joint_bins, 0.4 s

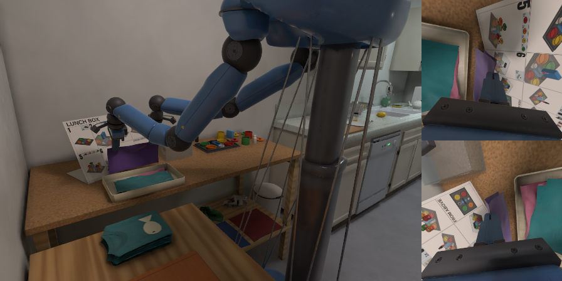R joints -41 49 48 -20 -83 -36, 639 170 153, 41 -10 -91, -88 20 -42, 2. L joints 16 31 81 12 -91 -116, 678 340 152, 40 -10 -91, 89 -20 42, 2. Torso joints 745. Base. Camera -361 807 516, 66 -70 -29, -72 -69 2

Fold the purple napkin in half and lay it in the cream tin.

127 134 113 127 136 132 0 130 130 121 129 132 126 0 128 128 128 128
